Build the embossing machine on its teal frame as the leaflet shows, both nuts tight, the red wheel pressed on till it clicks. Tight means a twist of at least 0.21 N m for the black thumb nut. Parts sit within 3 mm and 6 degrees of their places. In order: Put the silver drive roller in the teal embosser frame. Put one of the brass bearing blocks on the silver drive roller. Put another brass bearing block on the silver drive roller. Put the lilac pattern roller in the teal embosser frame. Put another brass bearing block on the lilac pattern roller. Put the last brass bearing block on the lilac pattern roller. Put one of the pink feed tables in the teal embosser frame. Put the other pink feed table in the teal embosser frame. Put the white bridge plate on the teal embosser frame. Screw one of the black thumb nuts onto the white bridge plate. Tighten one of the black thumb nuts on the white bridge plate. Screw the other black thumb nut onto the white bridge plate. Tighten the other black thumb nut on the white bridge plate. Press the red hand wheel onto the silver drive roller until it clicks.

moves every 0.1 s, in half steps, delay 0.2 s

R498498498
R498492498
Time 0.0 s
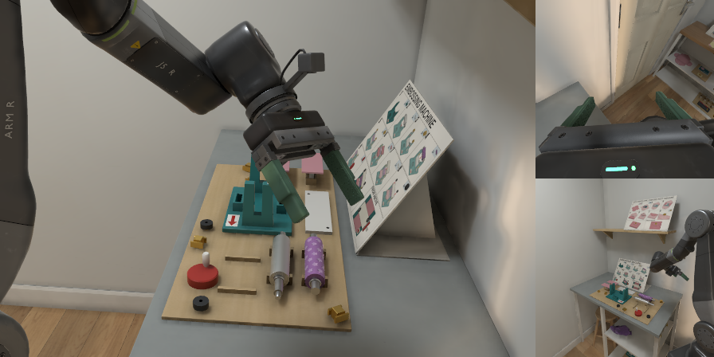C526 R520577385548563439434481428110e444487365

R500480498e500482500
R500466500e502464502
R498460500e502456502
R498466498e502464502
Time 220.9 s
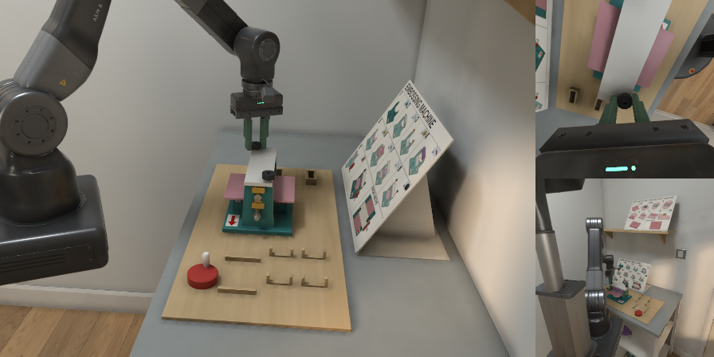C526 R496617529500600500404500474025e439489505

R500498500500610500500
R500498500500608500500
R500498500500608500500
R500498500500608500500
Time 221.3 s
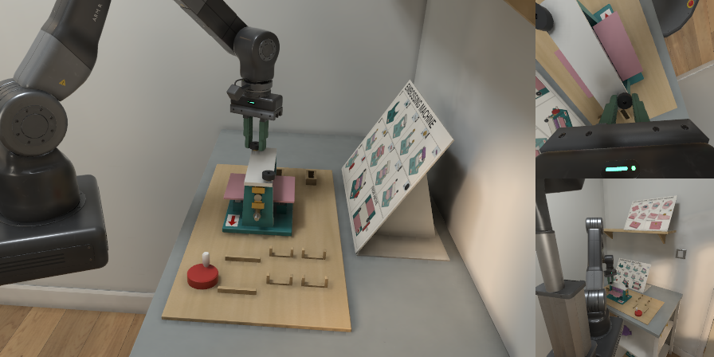C526 R496617529500600500416500554025e439489505

R500498500502608500500
R500498500502608500500
R500498500502608500500
R500498498502608500500
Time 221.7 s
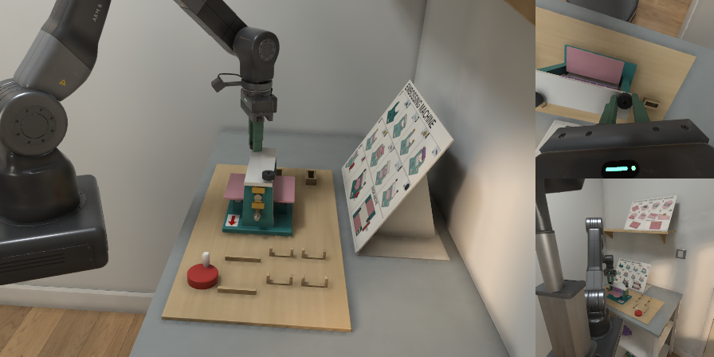C526 R496618529500600500482500598025e439489505

R500498498502610500500
R500498498502610500500
R500498498502608500500
R500498498502608500500
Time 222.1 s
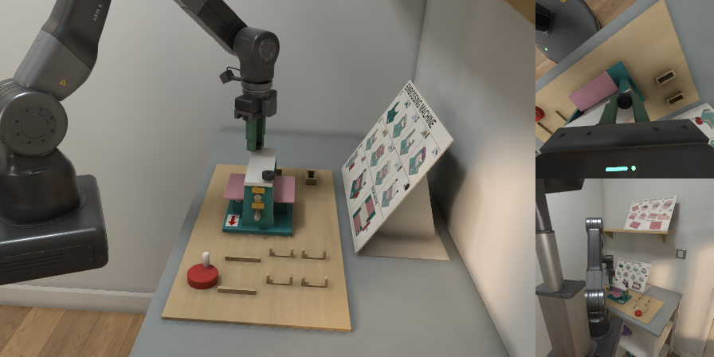C526 R496618529500600500560500580025e439490505

R500498498500608500500
R500498498500602500500
R500498498500570500500
R500498498500534498500
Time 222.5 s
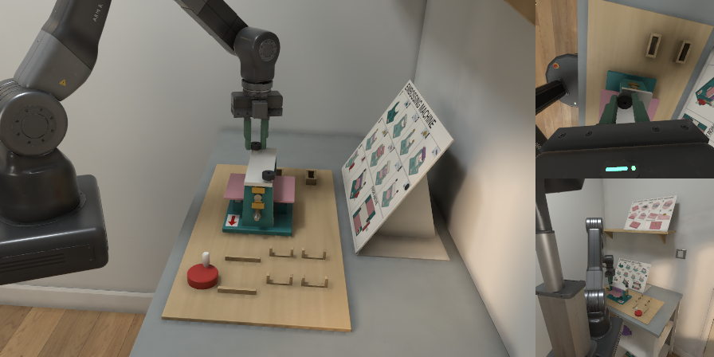C526 R496618529500600500599500510025e439490505

R500498498500518498500
R500498498500512500500
hold
R500498498500504500500
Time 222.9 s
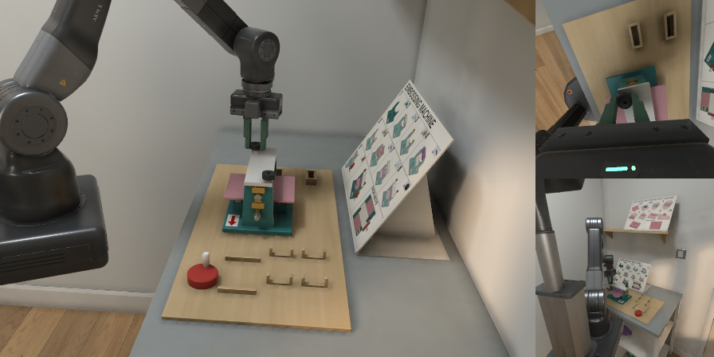C526 R496618529500600500597500476025e439490505

hold
hold
R500498498500522500500
R500498498500538500500
